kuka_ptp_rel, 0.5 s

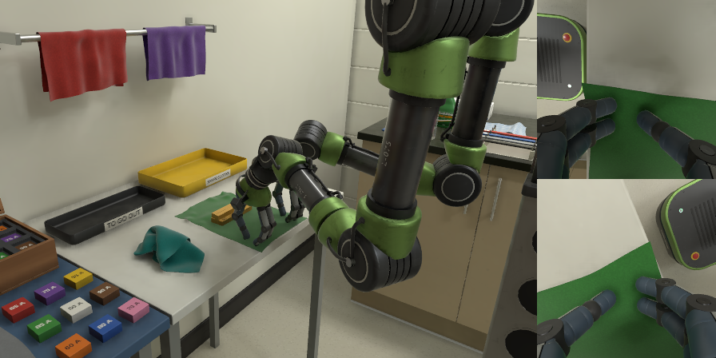R joints -22 -4 111 -26 -76 -139, 474 -116 17, 0 0 -100, -94 35 0, 19, tips 0 -19 145, 12 18 146, -12 17 146. L joints -29 -1 108 -19 -72 -150, 476 38 17, 0 0 -100, 100 0 0, 20, tips 0 19 145, 12 -18 146, -12 -18 147. Torso joints 660. Base. Camera -88 822 549, 52 -77 -37, -83 -56 2

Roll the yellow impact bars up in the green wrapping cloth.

R: PTP_REL {A1 -1.08, A2 -1.91, A3 1.81, A4 -0.54, A5 -0.39, A6 0.99}
R: GRIP(21.7)
R: SET_index({index_x 0.0, index_y 1.0, index_z -0.3})
L: PTP_REL {A1 -1.08, A2 -2.11, A3 2.21, A4 -0.61, A5 -0.46, A6 0.98}
L: GRIP(21.1)
L: SET_thumb({thumb_x 0.0, thumb_y 1.3, thumb_z -0.1})
